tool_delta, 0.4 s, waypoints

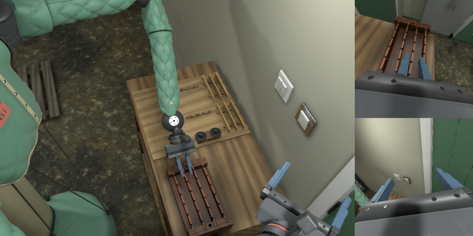R 262 594 263, 63 12 76, 77 -7 -63, 110. L 37 1179 578, 25 59 -77, -95 0 -31, 24. Camera 1285, 0 81 58, 100 0 0

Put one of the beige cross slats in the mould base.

R501499501500500500500 L438392420500501500500
